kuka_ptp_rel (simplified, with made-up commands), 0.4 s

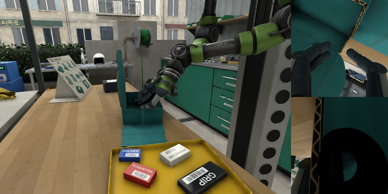R joints -34 -4 66 -65 -71 -10, 489 -128 29, 73 -1 -68, -1 100 -2, 4, tips 0 -10 143, 12 11 145, -12 10 146. L joints -23 -16 96 -38 -63 -27, 472 122 100, 70 -27 -66, -5 91 -42, 32, tips 0 23 145, 12 -26 147, -12 -26 147. Torso joints 808. Base. Camera 491 754 316, -5 -96 -29, -100 6 -2

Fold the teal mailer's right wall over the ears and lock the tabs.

R: PTP_REL {A1 0.04, A2 0.01, A3 -0.04, A4 -0.01, A5 0.05, A6 0.01}
R: GRIP(0.4)
L: PTP_REL {A1 26.00, A2 -2.77, A3 -1.97, A4 38.44, A5 2.95, A6 -29.13}
L: GRIP(78.8)
L: SET_thumb({thumb_x 0.0, thumb_y 14.8, thumb_z 0.5})
L: SET_index({index_x 0.0, index_y -12.5, index_z -0.1})
L: SET_middle({middle_x 0.0, middle_y -12.5, middle_z 0.7})
